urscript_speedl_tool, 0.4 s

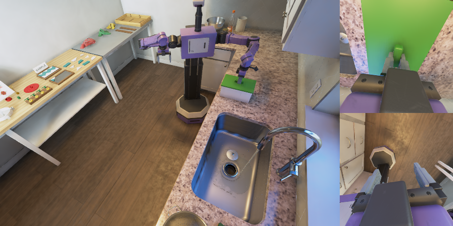R -106 785 1279, 0 100 0, -100 0 -4, 94. L 522 881 1051, 0 100 -1, 45 1 89, 19. Base. Camera 1945, -6 76 64, 100 7 0

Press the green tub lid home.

speedl(in_tool([0.000, 0.000, 0.000, 0.00, 0.00, 0.00]), a=5) # right
rq_move(0) # right
speedl(in_tool([0.000, 0.000, 0.000, 0.00, 0.00, 0.00]), a=5) # left
rq_move(255) # left
set_base([0.000, 0.000, 0.000])
